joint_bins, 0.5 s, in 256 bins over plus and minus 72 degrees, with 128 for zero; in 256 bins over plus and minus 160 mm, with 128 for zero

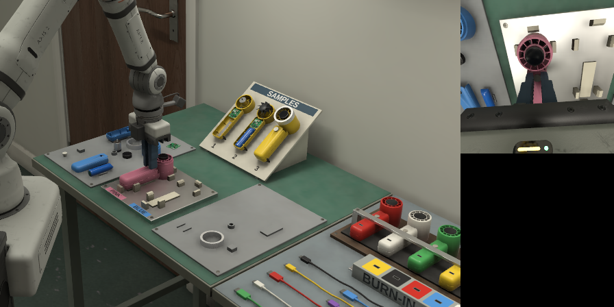R joints 35 43 113 0 24 13, 456 -279 56, 1 0 -100, -75 -66 0, 11. Torso joints 550. Base. Camera -1230 -451 942, 89 -1 -45, 0 -100 2

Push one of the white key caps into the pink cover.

128 126 129 128 129 128 61 128 128 128 128
